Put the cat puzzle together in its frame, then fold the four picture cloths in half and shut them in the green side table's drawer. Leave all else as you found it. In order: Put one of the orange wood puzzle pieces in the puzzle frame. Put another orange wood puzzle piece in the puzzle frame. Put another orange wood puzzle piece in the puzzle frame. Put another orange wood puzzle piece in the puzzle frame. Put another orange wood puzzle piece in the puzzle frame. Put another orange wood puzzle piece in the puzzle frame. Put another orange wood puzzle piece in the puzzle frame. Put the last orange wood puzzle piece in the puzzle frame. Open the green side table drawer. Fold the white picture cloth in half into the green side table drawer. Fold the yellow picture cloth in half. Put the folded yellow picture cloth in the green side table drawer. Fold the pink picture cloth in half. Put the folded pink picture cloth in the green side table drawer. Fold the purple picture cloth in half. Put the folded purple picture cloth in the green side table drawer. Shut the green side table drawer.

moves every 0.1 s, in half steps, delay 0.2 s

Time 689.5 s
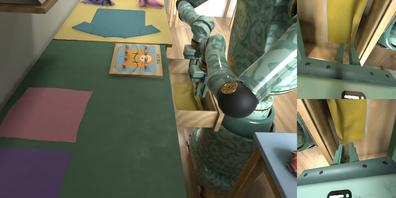C541 R559644465500600500400500497015e549589537 L558642422499600500600501503016e558586350

R492484498 L492484500
R496490499 L496490499
hold
hold
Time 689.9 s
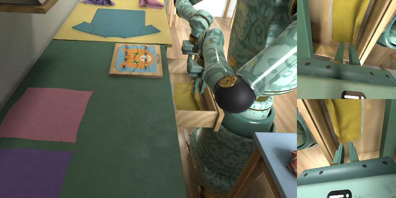C541 R557639465500600500400500497015e547586537 L556638422499600500600501503016e556583350

hold
R497498495498500500504 L490496492500500500503
R492494490498500500503 L479490483500500500497
R489490485 L469486475
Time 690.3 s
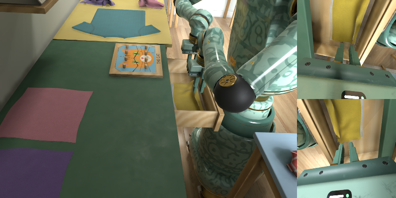C541 R556639464500600499400500497019e547586537 L555637421499600500600501503019e556582349

R485490482 L458482466500500500496
R482488482 L455480461
R482486482500500500504 L455480461
R482488480 L455480461
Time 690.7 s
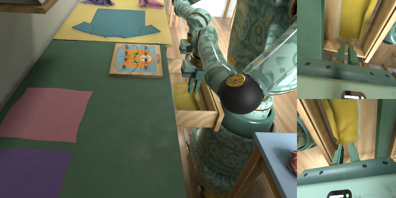C541 R553637461500600500400500497018e544585533 L547634415499600500600501503011e557578343

R482488480 L455480463
R482488482 L450486468
R483488482500500500505 L448494474500500502503e506498491
R482488482 L444496477501500506500
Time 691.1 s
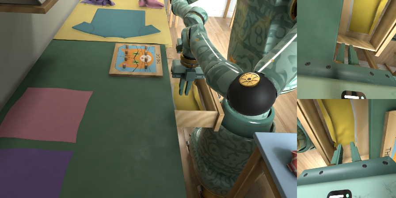C541 R548634456501600500400500497027e541583529 L535630406499600500600501503011e558573338

R484488480 L443498479501500506497
R484488480 L441498479499500506500
R482488482500500500504 L441498481499500506500
R482488482 L441498481501500506500
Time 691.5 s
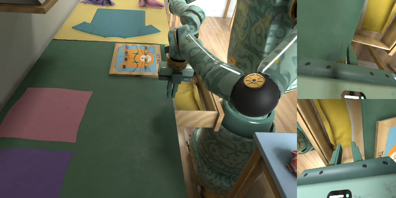C541 R544632452500600500400500497031e538581524 L521629401495600500600505503005e559573337

R480490481500500502504 L441498479501500506500
R479494483 L441500479499500506500
R476496487500500500504e499504487 L441498481499500506504
R476496487 L441498481501500506504
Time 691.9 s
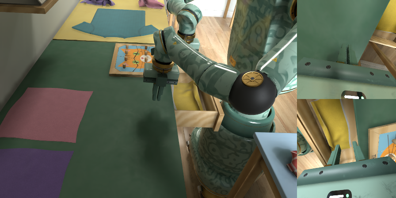C541 R540630448500600500400500497039e536579520 L508630396491600500600509503005e557573339

R477498485500500500504 L441498479501500506494
R475496484 L441498479500500508500
R476496487498500502503 L441498481
R476496487 L443498479499500506500
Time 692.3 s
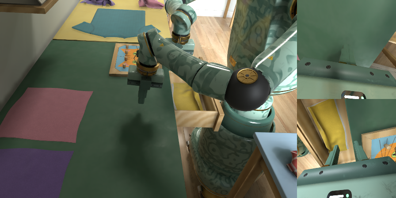C541 R534630444500600500400500497046e535579517 L495629392487599500599513503000e555573342

R476498487500500500500 L445496482498500508500
R482498488 L454498484
R488496491 L468498489501500504500
L483498494
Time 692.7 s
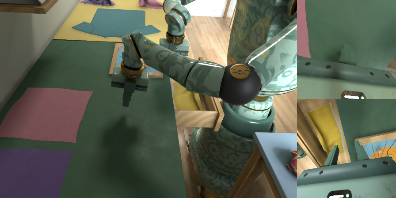C541 R530629442501600500400501497046e535579514 L484629388484599499599516503000e552572346

R498498500500500502505
hold
R502500500500500500497
hold
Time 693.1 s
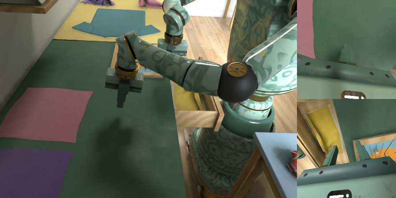C541 R529629441500600500400500497051e535578514 L482629387483599500599517503000e551572347

hold
R500498500
L502496500
R500496500e496506501 Le497508497
Re487510501 Le493514492
Re481510502 L500498500e492516490
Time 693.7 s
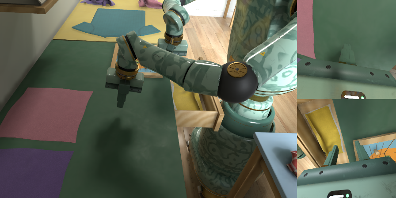C541 R529629441500600500400500497048e534579514 L482629387483599500598517503000e551573346

Re479508502 Le490516488
Re475508501 Le488518487
Re473510500 Le487520487
Re472510498 Le487522487
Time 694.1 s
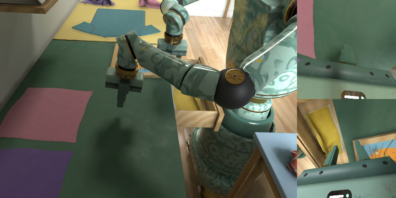C541 R529629441500600500400500497048e530581514 L482629387483599500598517503000e549577343

Re472510498 L500498500e485522486
R502498498e472508498 L500498502e484520488
Re474506496 Le484520488
R502498500500500500500e478506497 L500500500e486518489
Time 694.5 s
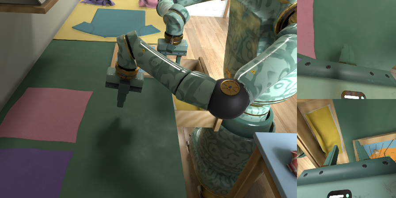C541 R529629441500600500400500497048e524583513 L482629387483599500598517503000e546582340

R502500500e482506498 Le488514491
Re486504497 Le491512494
Re490504498 L502500500e493510496
hold
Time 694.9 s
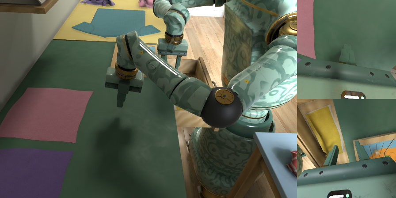C541 R529629441500600500400500497048e519584513 L482629387483599500598517503000e544585338

hold
hold
hold
L500502500
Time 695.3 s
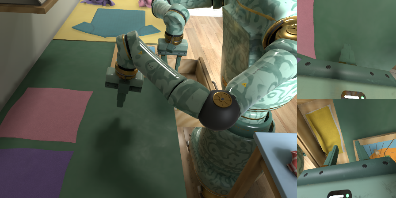C541 R529629441500600500400500497048e519585512 L482629387483599500598517503000e543586338

hold
L496500499
L486500499500500502500
L469500499499500504500
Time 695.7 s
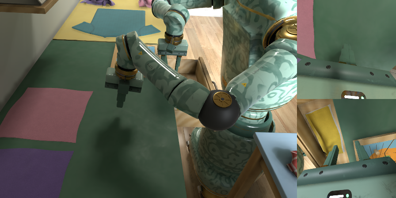C541 R529629441500600500400500497048e519585512 L482629387483599500599517503000e543586338

L455502498499500506500
L447502499500500508500
L445502500500500510500
L445502498498498510500
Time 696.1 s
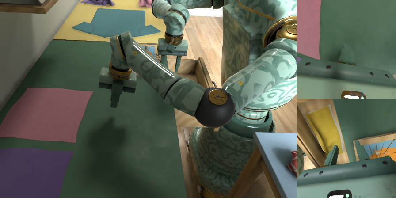C541 R529629441500600500400500497048e519585512 L474630387480598499598520503000e540587343

L443500498498498508500
L443500500500500508500
L443500498500500510500
L445502498500500510500
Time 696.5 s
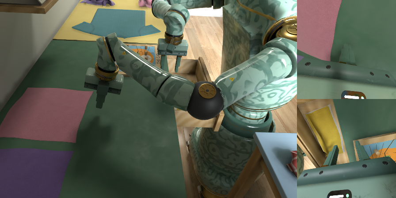C541 R529629441500600500400500497048e519585512 L460631386475597499597526503000e536587351

L445504500500500508500
L445510498499500506500
L449518499
L455520498
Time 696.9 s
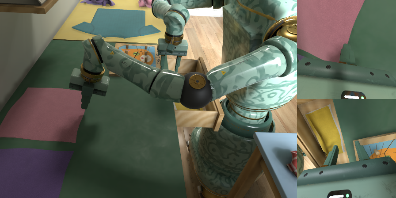C541 R529629441500600500400500497048e519585512 L449632386470596499595530503000e531586360

L466514499
L480508500
L492502500
hold
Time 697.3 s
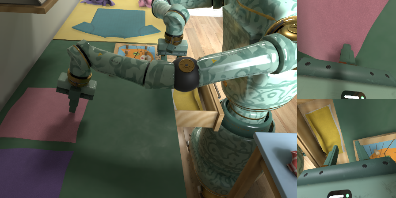C541 R529629441500600500400500497048e519585512 L440636386470595499595530503000e528583372

hold
L500498500
hold
hold
hold
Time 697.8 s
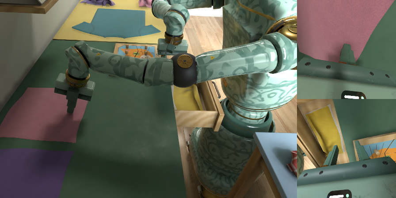C541 R529629441500600500400500497048e519585512 L440636386469595499595531503000e528583373

L500502500
L500504500
L502504500
L502504500
hold
L502504500
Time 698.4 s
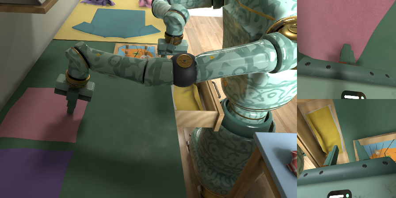C541 R529629441500600500400500497048e519585512 L440637386469595499595531503000e528583373

hold
hold
L508504500
L515504499
L521504498
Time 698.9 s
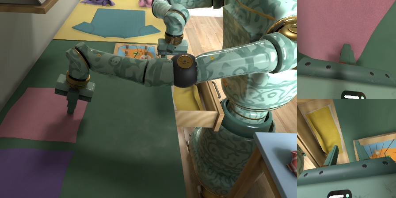C541 R529629441500600500400500497048e519585512 L440637386469595499595531503000e528584372

L527504500
L533506501
L535506499
L537506500
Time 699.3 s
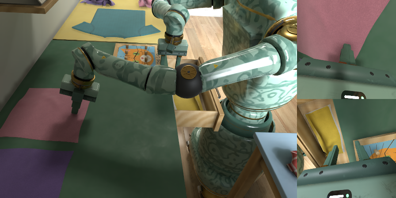C541 R529629441500600500400500497048e519585513 L445637386468595499595532503000e531587363

L537506500
L537506500
L535506499
L531506501
